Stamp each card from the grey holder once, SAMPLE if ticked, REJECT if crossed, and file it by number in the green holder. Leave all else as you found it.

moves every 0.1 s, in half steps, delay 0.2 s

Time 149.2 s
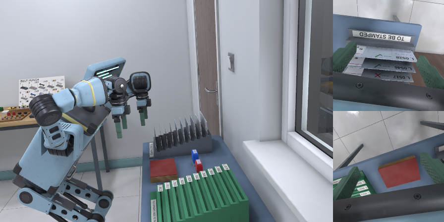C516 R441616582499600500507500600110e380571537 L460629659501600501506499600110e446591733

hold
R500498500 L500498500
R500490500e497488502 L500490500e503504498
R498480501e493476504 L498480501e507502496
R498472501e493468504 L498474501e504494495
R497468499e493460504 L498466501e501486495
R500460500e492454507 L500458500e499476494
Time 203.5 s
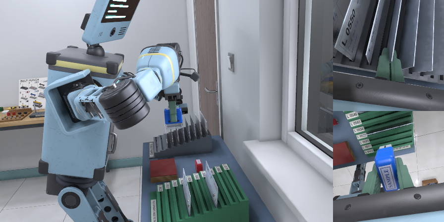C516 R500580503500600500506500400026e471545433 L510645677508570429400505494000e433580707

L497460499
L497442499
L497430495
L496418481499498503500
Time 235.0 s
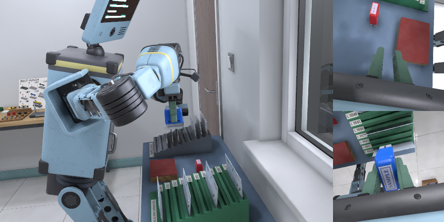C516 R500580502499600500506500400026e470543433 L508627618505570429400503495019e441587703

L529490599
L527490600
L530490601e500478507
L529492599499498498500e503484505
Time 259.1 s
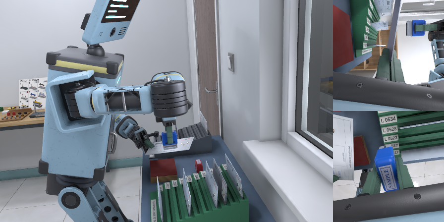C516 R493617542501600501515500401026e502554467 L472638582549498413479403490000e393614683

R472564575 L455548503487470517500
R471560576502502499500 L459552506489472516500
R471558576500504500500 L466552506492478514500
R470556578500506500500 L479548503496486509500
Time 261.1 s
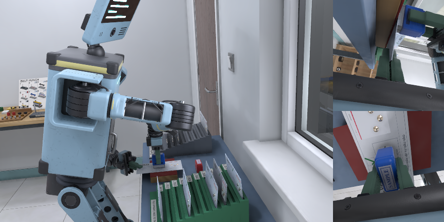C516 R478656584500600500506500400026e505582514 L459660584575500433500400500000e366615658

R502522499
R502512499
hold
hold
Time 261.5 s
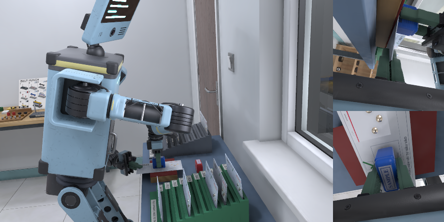C516 R478659584500600500506500400026e505583514 L459660584575500433500400500000e366615658

R502490499
R502468499
R501456495
R505452485501500497500 L500496500
R512448462502496496500 L500482500500502500500
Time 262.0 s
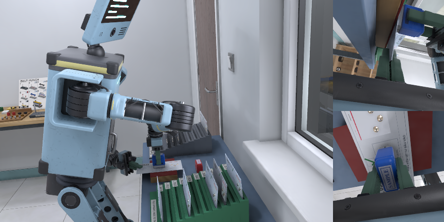C516 R478653584501600500506500400026e506580513 L459660584575499433500400500000e366615658

R520446439504492495500 L500468500501504497500
R527444424504492495500 L500460500502508492500
R529442420503492498500 L502456499503514486500
R530440422502492499500 L504456500505522481500
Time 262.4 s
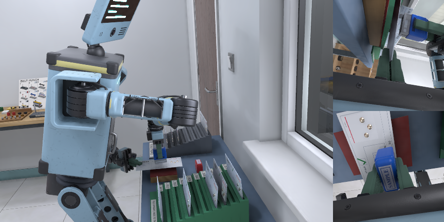C516 R482642572504600503510502401026e508571499 L459654584572498431497400500000e366613661

R531440423500494500500 L506458499506526475500
R529436424498496501500e481444409 L510460497508526474500
R528436425e474444413 L510462494508526474500
R524432427499500503500 L512464493508526474500
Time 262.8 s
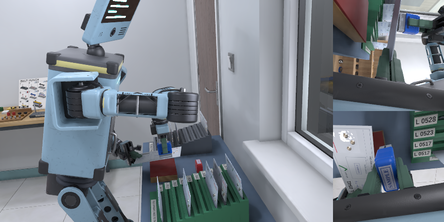C516 R489628554504600504515503401026e506560478 L460645584558491419480402496000e376613673

R522430428498500504500 L514468492509524476500
R519428430496502505500 L516468492511524475500
R516428430496504505500 L518470491511524475500
R514428429497506502500 L521472488512524477500
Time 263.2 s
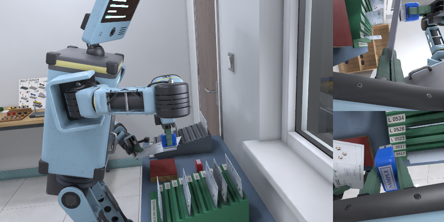C516 R494612538501600503514502401026e497550460 L463637582539488409460408495000e390614682

R511426428497506502500 L523472484513524476500
R508426428498506501500 L525474483513524476500
R510428427498506501500e438472444 L526476482512522474500
R509432425498506501500 L530478480515522475500
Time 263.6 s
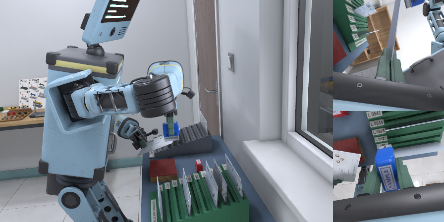C516 R497596522500600501510501401026e485544445 L467631578520492402443418495000e407614688

R509436425497506499500 L533478478515522475500
R511448433 L537478473517520474500
R510466447500502500500 L538480470518518475500
R508482470 L542482468518518475500
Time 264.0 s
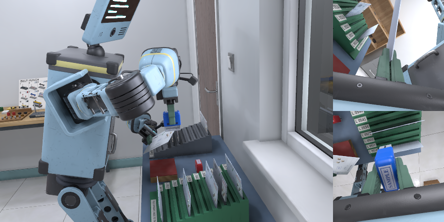C516 R499582506500600500506500400026e472541435 L474626573503501400427431497000e426613689

L544484464518518475500
R500500500 L548486460520516474500e600480476
L551488456521514473500e600476468
L553490452521512473500
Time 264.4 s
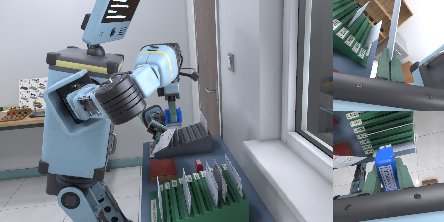C516 R500580503500600500506500400026e469542433 L484623565491516402415447499000e448610685

L554492447522512475500
L557494443524510474500
L559498439524508474500
L559502435524506474500
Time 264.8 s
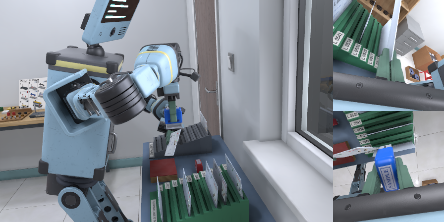C516 R500580503500600500506500400026e469541433 L496621553488535407406465499000e468605674

L559506427524504474500
L557514424527500475500
L556522422525498476500
L549532429522498478500
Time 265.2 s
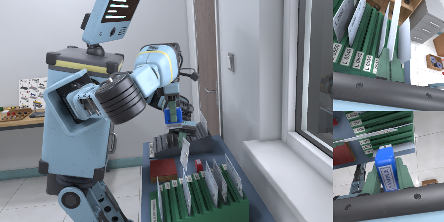C516 R500580503500600500506500400026e469541433 L509623538493555416401485498000e485599656

L539542440518498480500
L525546460513498487500
L511542479508498493500
L503526493
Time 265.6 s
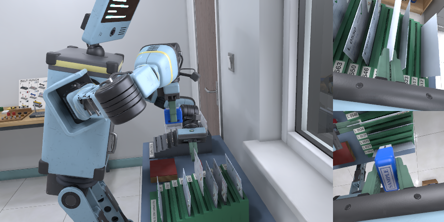C516 R500580502500600500506500400026e469541433 L517631524503566425400499496000e491596639

hold
L500502500
hold
hold
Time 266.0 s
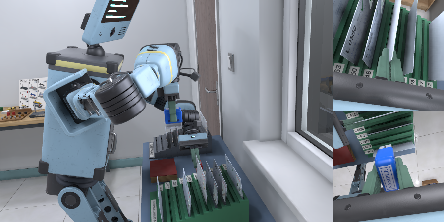C516 R500580503500600501506501400026e469541433 L518635523504567426400501495000e491597638

L499508503
L499516503
L499520503
L501518502
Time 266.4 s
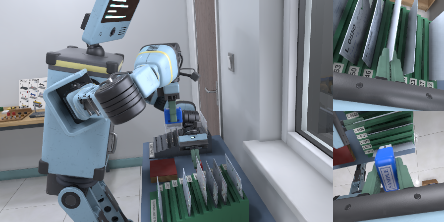C516 R500580503500600501506501400026e469542433 L518636524504567426400501495000e490598638

L500516504
L500512504501500502500
L499510503504500500500
L499512498507500500500
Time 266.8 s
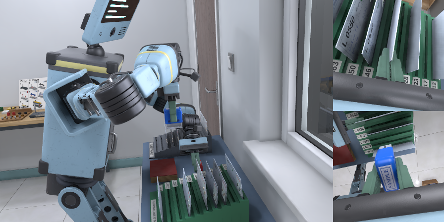C516 R500580503500600501506501400026e469542433 L518640525504567426400500495000e489600638

L500514496505500501500
L500518496505500501500
L499516498
L499510498
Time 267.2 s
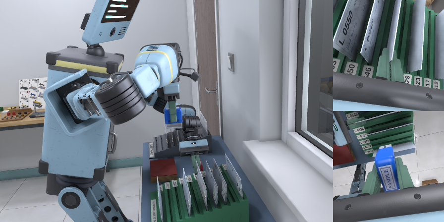C516 R500580503500600501506501400026e469542433 L518643524504571429400500495000e490599636

hold
L500504500
hold
hold
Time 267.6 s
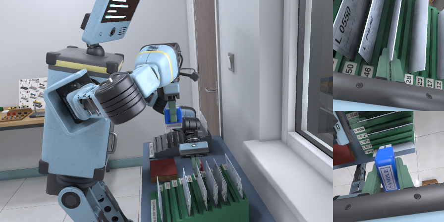C516 R499580503500600501506501400026e469541433 L518644524504570429400501495000e489600635

L500504500500500500512
hold
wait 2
L500488507
L499470522
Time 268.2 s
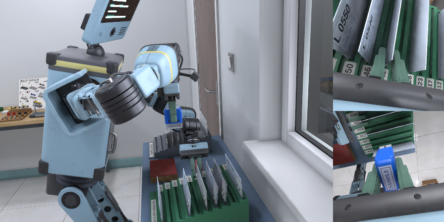C516 R500580503500600501506501400026e469542433 L518645524504571429400501495013e489600635

L498454536
L499444545
L503444559e505466560
L509454578
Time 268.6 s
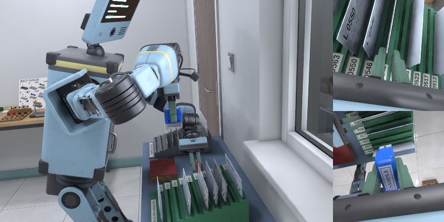C516 R500580503500600501506501400026e469542433 L518637529504570429400501495013e490596643

L514468594500502500506
R501500502498500501500 L517478602
L519484605
R500500500 L519488603
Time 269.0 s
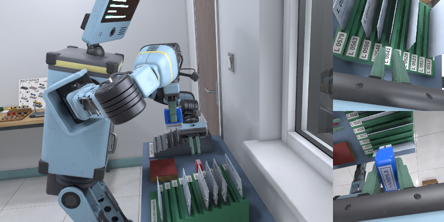C516 R500580503500600500506500400026e470541433 L520628548504571429400501495019e487590661

L519490605500502500500
L519492605
L517492606
L517492606
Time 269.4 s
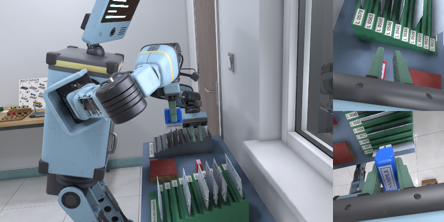C516 R500580503500600500506500400026e470541433 L524625571504570429400501496019e479587677

L519492605
L519494605
L517494606502500499500e460478542
L517492606e463476539
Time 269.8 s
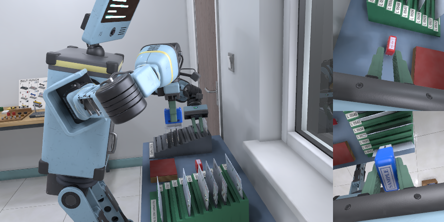C516 R500580503500600500506500400026e470541433 L528624594504570429400501496019e469584689

L517490606
L514492606500500500500
L514492606501500497500
L516492605
